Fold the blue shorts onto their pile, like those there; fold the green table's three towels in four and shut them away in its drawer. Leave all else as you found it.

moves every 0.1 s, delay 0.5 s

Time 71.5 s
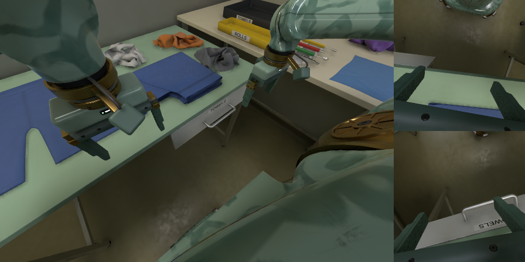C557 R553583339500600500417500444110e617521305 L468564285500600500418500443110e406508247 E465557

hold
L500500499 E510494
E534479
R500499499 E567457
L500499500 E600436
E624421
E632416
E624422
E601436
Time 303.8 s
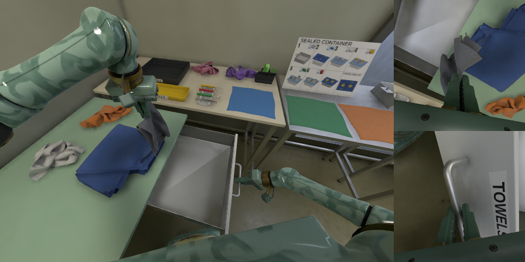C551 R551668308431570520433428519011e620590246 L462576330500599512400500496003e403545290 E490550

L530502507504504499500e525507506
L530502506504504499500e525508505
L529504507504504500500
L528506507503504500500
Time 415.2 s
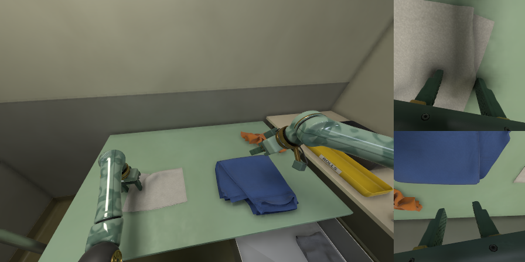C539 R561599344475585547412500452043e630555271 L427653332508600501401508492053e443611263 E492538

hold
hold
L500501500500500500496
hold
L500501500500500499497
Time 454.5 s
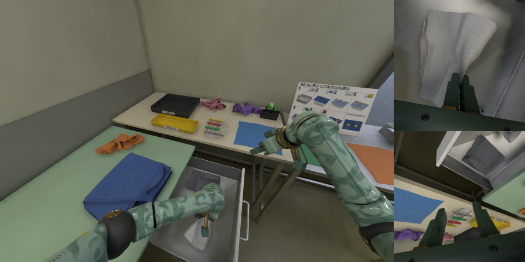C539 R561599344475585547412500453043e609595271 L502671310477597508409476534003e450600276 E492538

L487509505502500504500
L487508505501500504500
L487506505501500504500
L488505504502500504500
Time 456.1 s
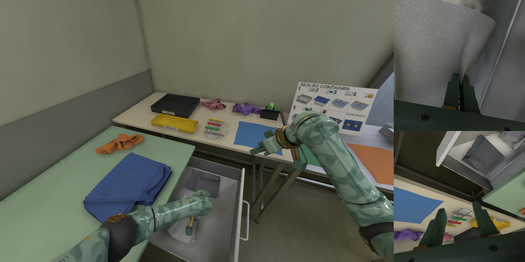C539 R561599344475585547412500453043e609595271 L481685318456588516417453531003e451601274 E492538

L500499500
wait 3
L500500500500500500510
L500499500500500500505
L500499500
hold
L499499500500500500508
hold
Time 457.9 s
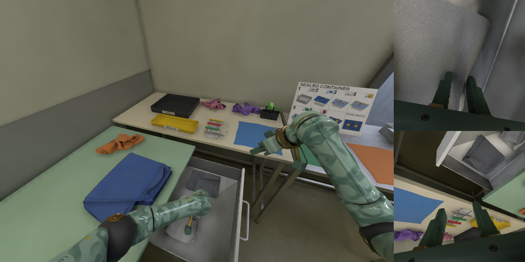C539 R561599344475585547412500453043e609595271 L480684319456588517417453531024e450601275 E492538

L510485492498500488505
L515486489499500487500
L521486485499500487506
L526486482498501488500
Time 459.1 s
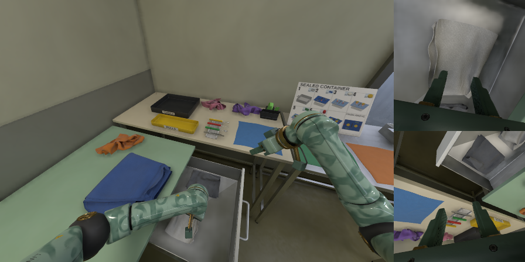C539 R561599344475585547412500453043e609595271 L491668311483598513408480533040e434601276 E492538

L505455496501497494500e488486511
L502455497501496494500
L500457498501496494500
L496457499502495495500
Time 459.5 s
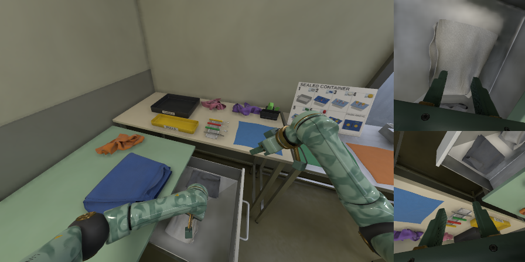C539 R561599344475585547412500453043e609595271 L491665310485598513407481532040e433600276 E492538

L491457501503494496500
L484457504503493497500
L477457506503492497500
L471458508504492497500e472472506
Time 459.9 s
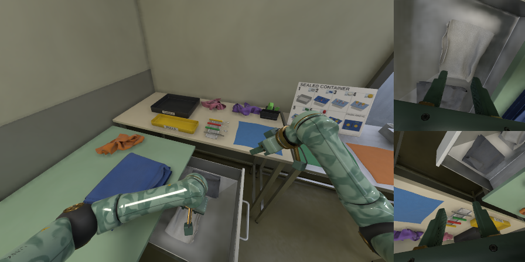C539 R561599344475585547412500453043e609595271 L494645308494599515404490527040e427595280 E492538

L468462509504493498500e470475501
L467468511503493498500e470479497
L468474511503493498500e472483493
L468480512503493499500e474487491
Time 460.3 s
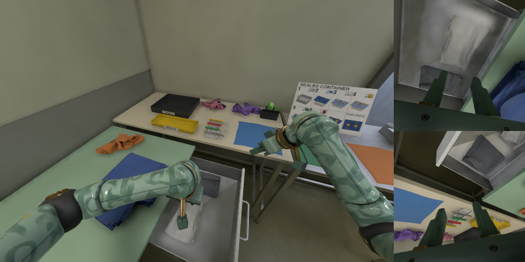C539 R561599344475585547412500453043e609595271 L490627309499598519402495519040e420586285 E492538

L468485512503494500500
L468488513503495500500
L466488514503496500500
L465490515502496501500
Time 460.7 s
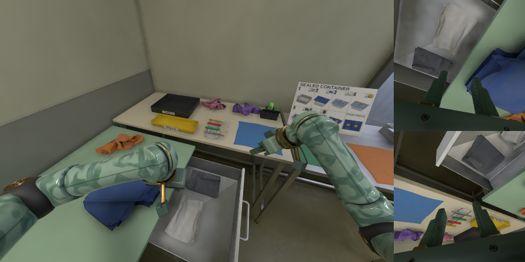C539 R561599344475585547412500453043e609595271 L475610314501597525400499507040e404574285 E492538

L464490516502495501500e482498486
L464491518503495500500
L463493518503495500500
L463494518503495501500
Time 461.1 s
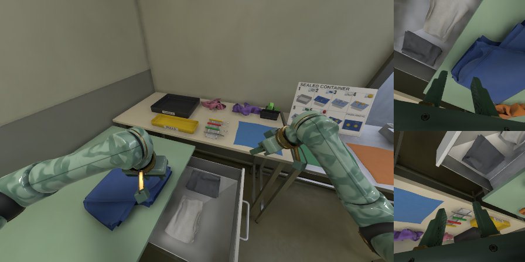C539 R561599344475585547412500453043e609595271 L462604319500596529400500499040e394570280 E492538

L463494518503495501500
L463496519503495501500
L464498519503495501500
L465499519503495501500e494505490
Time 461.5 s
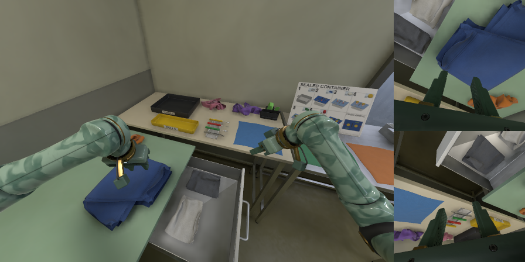C539 R561599344475585547412500453043e609595271 L448600326498595532400500493040e388569275 E492538

L465499519504496501500e496506491
L465500520504496501500
L465499521504495501500
L466499522503495501500
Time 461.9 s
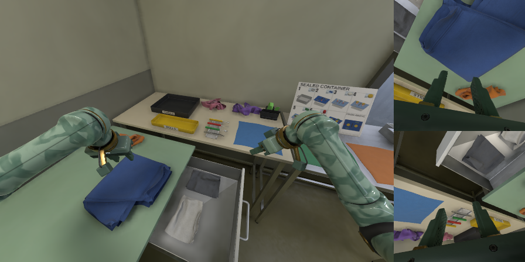C539 R561599344475585547412500453043e609595271 L433598334495593535401500486040e383569270 E492538

L466499523503495501500
L468500523504495501500
L467500524504495501500
L466500525504495502500
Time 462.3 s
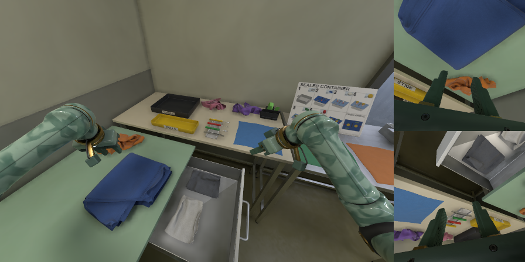C539 R561599344475585547412500453043e609595271 L418598343492592539402500479040e381571266 E492538

L467500526504495502500
L468501526504496501500
L470501525504496501500
L481500516
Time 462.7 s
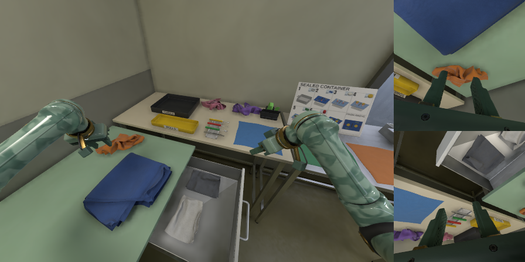C539 R561599344475585547412500453043e609595271 L403598352488590542404500472040e381571266 E492538

hold
hold
hold
hold
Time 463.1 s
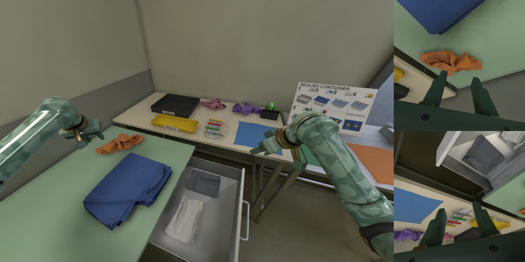C539 R561599344475585547412500453043e609595271 L389599363483588545406500466040e384570270 E492538

hold
R500502500e508494500 L500502500
R500508500e523484499 L500508500e502511502
R500515500e531481500 L500516501e502521503
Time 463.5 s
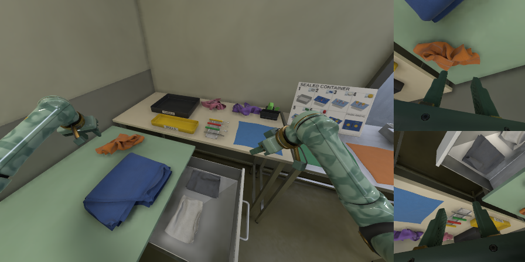C539 R561599344475585547412500453043e609595271 L384599367482587547407500464040e385569272 E492538

R500522499e529484500 L501523501499500500500e500527503
R500528499e524490500 L500527500e499530502
R500528499e518495500 L500527500e498530501
R500523499e513500502 L500523500e497527502
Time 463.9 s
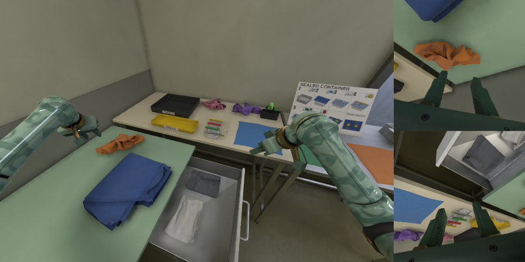C539 R561599344475585547412500453043e613591270 L384599367482586547407500464040e386570272 E492538

R500520500e510503503 L500521499e496526502
R500520500499499500500e508505503 L500521499e496525501
R500520499e507505503 L500520500e497524502
R500520499e507504502 L500519500e496524502
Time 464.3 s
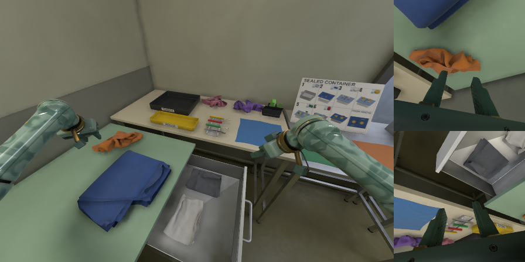C539 R562601341475585547412500453043e622579267 L384601364482587546407500464040e386571270 E492538

R500518499e507503502 L500518499e495523502
R500513499e507503502 L500513499e494521502
R500506499501500501500e505499501 L500504499501500500500e495513502
Re502498500
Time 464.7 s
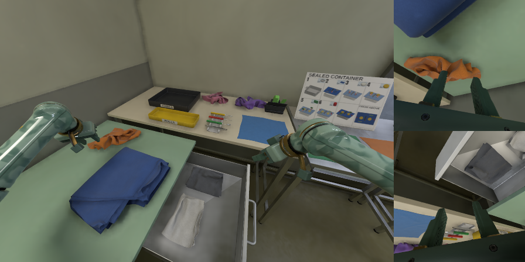C539 R562601337475585546412500452043e628571264 L385601361482587546407500463040e385573266 E492538

R501498499
hold
hold
L493506506500505500504
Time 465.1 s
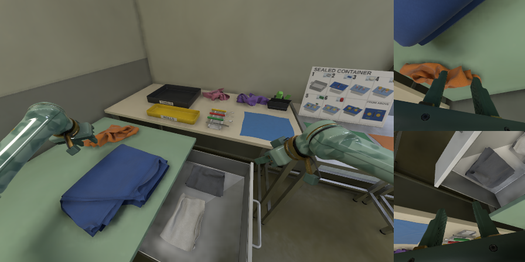C539 R563598332475585546412500452043e632563261 L386598356482587546407500463040e383575263 E492538

L486511511500511500508
L483513513500514500500
L483512514500515500504
L484512514500514500500
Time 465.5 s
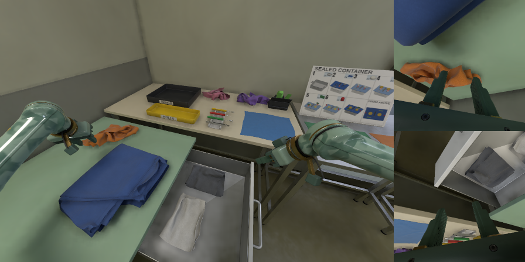C539 R563598332474585547412500452043e632562261 L385598356482586547407500463040e383575263 E492538

L484512513500514500504
L483512514500514500500
L484510513500513500500
L490506508500508500500
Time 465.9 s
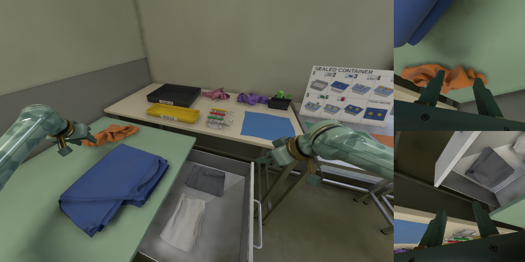C539 R563598332474585547412500452043e632562261 L380603361489587549402500478052e384575264 E492538

L496502502501503501500
hold
hold
hold
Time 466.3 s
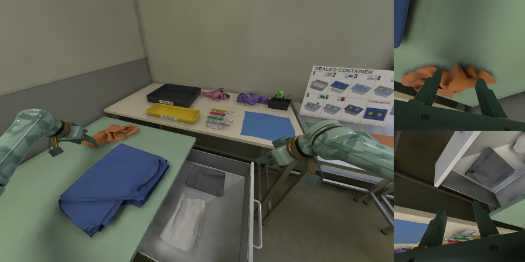C539 R563598332474585547412500452043e632562261 L373608367500587549400500499056e387573269 E492538

L499499498 B500500499
L497499496500499500500 B500501496
L495500493 B501502493
L493500490500498500500 B501503491
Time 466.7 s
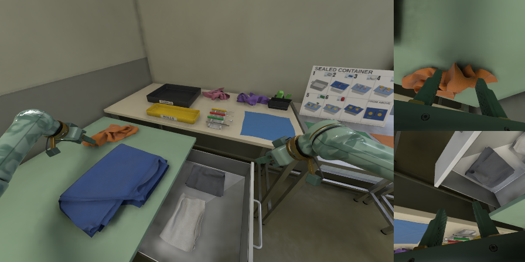C539 R563598332474585547412500452043e632562261 L371609368502587550400500504056e388571271 E492538

L491500487500497500500 B502504489
L490499485500497499500 B502505486
L488500483500497499500 B502506484
L488500481500497500500 B502506482
L486500479500496500500 B502507481
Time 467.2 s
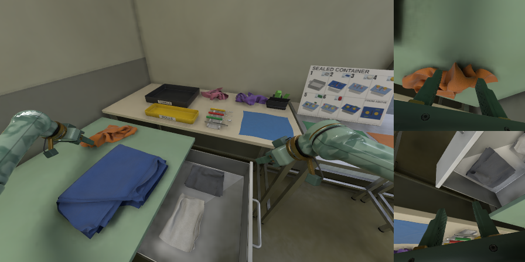C539 R563598333474585547412500452043e632562261 L370609366501587550400500503056e387572269 E492538

L486499478500496500500 B503507479
L485499476500496500500 B503508478
L485500474499496500500 B503508477
L485500474499495500500 B503508477
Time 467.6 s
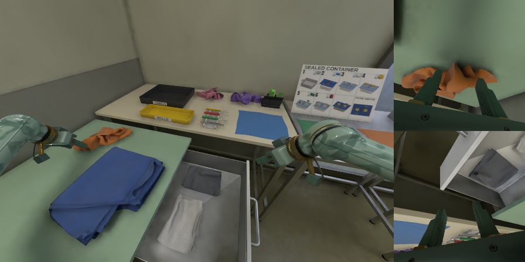C539 R563598332474585547412500452043e632562261 L364609359499587550400500497056e381574262 E492538

L486499473500495500500 B503508476
L486500473500495500500 B503508476
L487500473500496500500 B503508476
L487500474500496500500 B503508477
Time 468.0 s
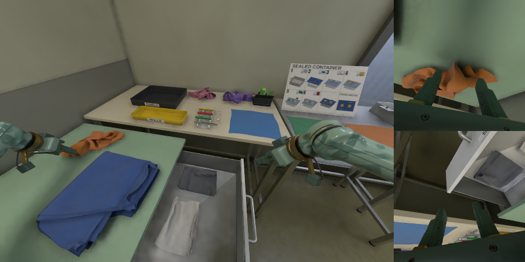C539 R563598332474585547412500452043e632562262 L359609350496587550400500492056e377574253 E492538

L488499475500496499500 B503507478
L490499476500496499500 B503507479
L491500478500496500500 B502506481
L492500479500497500500 B502506483
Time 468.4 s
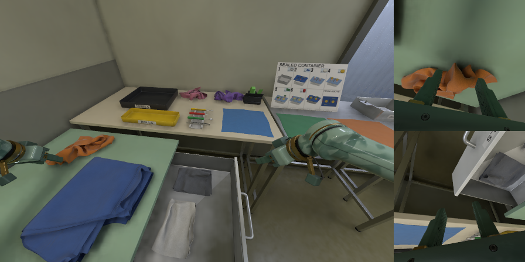C539 R563598332474585547412500452043e632562262 L352609339492587549401500484056e372573242 E492538

L493500481500497500500 B502505485
L494499484500497500500 B502505486
L495500487 B501504488
L496499490499499500500 B501503492
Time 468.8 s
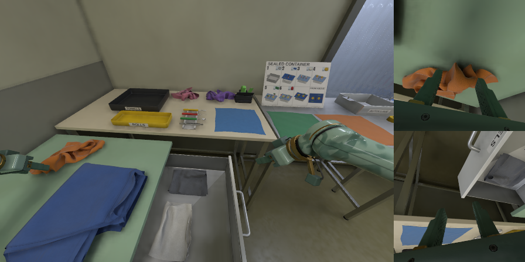C539 R563598332474585547412500452043e632562261 L347609328489587549402500478056e366567230 E492538

L498499493500499500500 B501502495
L499500496500499500500 B501501497
L500500498
hold
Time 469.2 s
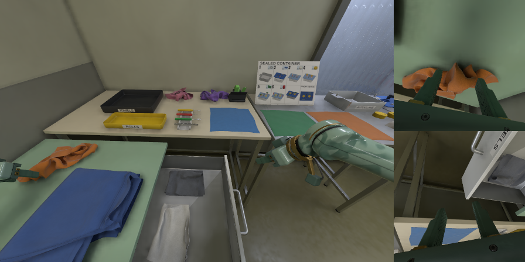C539 R563598332474585547412500452043e632562261 L345609321487587548403500474056e365563223 E492538

hold
hold
hold
L489501502501499500497
